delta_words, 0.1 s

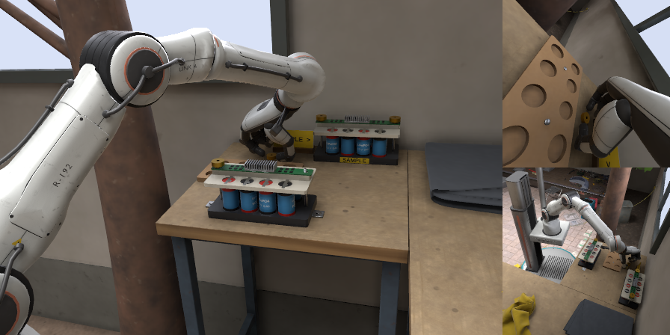R 24 435 1076, 20 91 35, -81 -4 58, 20, tips 24 37 155, 24 96 157, 8 62 105, -14 58 94, -30 56 85. Base. Camera 438, -3 39 92, 100 7 0

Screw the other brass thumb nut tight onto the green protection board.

R right 0 close 1t500504500i500498500m500500500r500500500l500500500 B500500500
